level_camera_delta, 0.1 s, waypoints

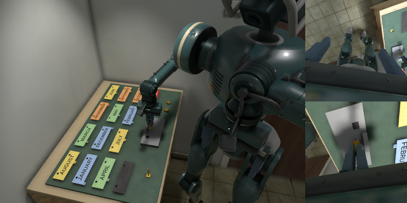R -24 770 771, 1 100 -1, -97 1 23, 6. L 167 424 312, 0 100 0, -71 0 70, 110. Base. Camera 862, -1 64 77, 100 2 0

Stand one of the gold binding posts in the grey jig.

R499506562500499500495 L500500500 B500500500
